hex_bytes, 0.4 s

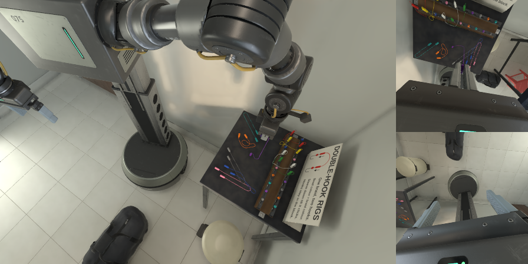R -533 501 354, 0 100 0, -97 0 25, 110. L 222 606 327, 5 100 -3, -47 0 -88, 8. Base. Camera 1689, -2 87 49, 100 3 0

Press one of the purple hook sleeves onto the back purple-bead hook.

8008008008008008000008EB81DACB7FFB73834F37800800800
